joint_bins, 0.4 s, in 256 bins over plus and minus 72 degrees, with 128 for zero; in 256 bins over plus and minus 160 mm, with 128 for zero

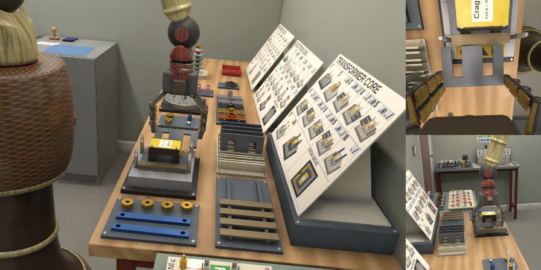R joints 30 32 15 113 -1 20 86, 457 -247 66, -1 -1 -100, -91 42 0, 119. Torso joints 303. Base. Camera 113 -1156 498, 39 83 -41, 92 -39 9

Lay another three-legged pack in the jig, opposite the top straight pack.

120 125 137 127 82 128 181 212 128 128 128 128
